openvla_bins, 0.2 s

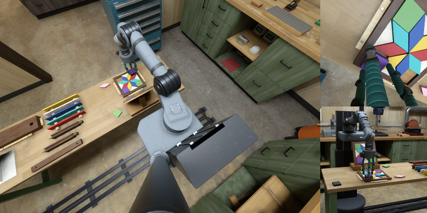R -253 -329 971, 0 36 93, 32 88 -34, 63. Base. Camera 840, 0 -36 -93

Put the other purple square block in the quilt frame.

129 130 130 128 128 128 111 128 128 128
